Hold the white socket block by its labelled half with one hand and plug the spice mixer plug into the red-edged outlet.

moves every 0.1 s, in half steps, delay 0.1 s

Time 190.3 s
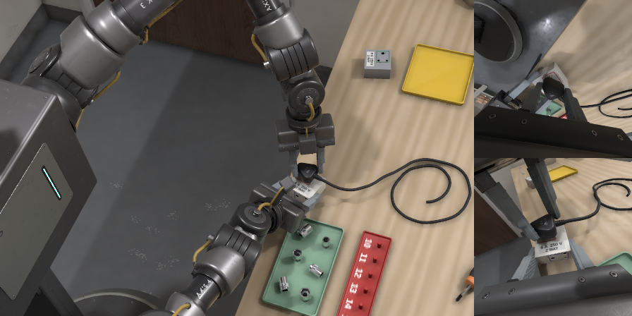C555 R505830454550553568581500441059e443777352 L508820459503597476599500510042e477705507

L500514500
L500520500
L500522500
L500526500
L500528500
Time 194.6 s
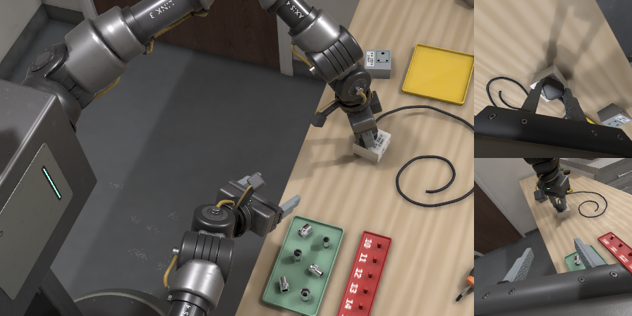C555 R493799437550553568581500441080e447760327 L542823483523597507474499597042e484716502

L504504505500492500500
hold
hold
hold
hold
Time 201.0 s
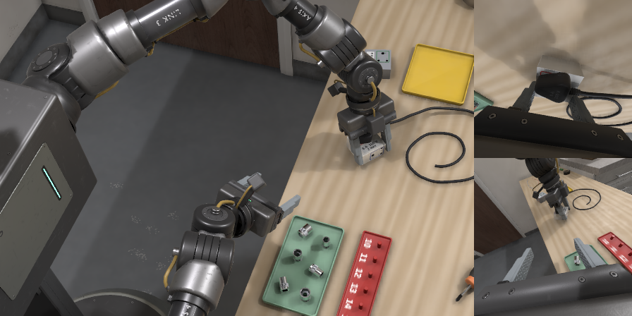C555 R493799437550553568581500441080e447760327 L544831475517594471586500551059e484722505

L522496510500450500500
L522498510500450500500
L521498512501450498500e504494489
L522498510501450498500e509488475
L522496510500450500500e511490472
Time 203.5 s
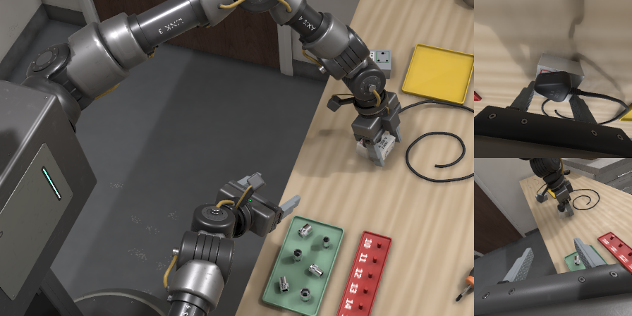C555 R493799437550553568581500441080e447760327 L552831476528594480558500581063e487720497

hold
hold
hold
hold
L500498500500500500505
hold
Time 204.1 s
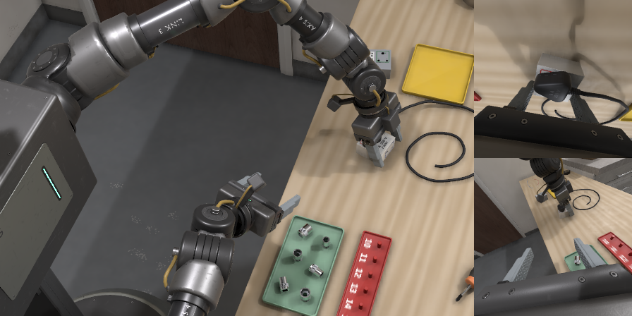C555 R493799437550553568581500441080e447760327 L552831476528594480558500581073e487720497

L500498500500500500506
hold
hold
hold
L500500500500500500509
hold
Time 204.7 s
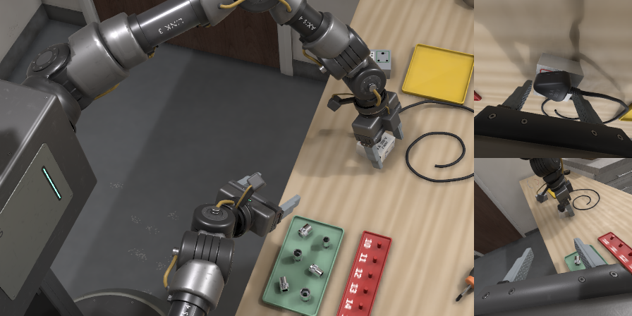C555 R493799437550553568581500441080e447760327 L552831476528594480558500581088e487720497

hold
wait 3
L494476503
L486450508
L479418514e466440536
L473400517
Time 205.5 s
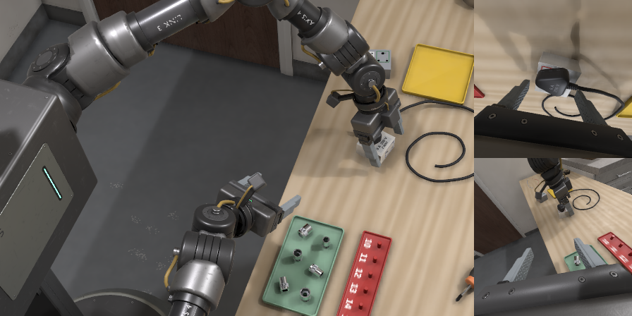C555 R493799437550553568581500441080e447760327 L550825478528594480558500581088e484713500

L474388518
L477392517
L482412513
L487436507
L493466505
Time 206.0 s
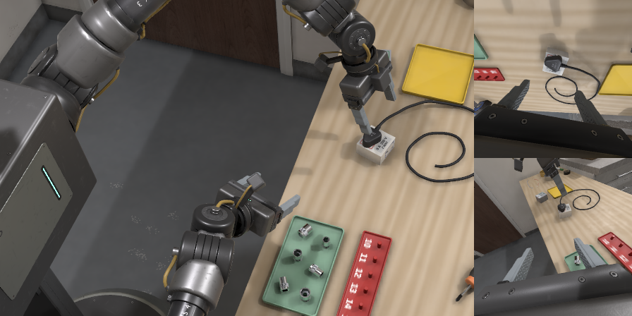C555 R493799437550553568581500441080e447760327 L545801481528594480558500581088e473697507

hold
hold
hold
hold
hold
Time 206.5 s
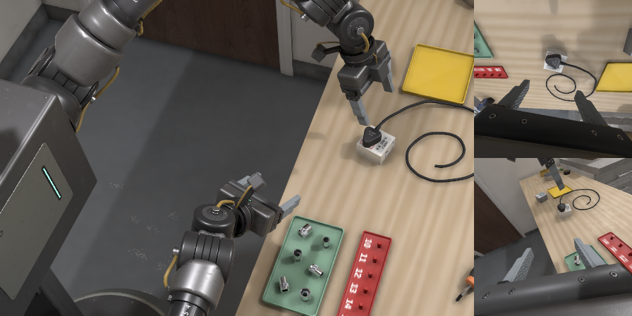C555 R493799437550553568581500441080e447760327 L544798482528594480558500581088e472696507

hold
hold
hold
hold
hold
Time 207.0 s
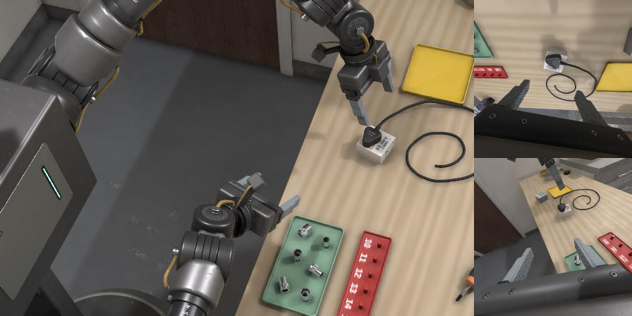C555 R493799437550553568581500441080e447760327 L544798482528594480558500581088e472696507

hold
hold
hold
hold
hold
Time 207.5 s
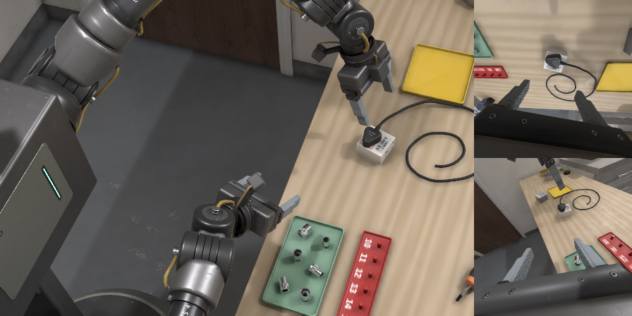C555 R493799437550553568581500441080e447760327 L544798482528594480558500581088e472696507

done
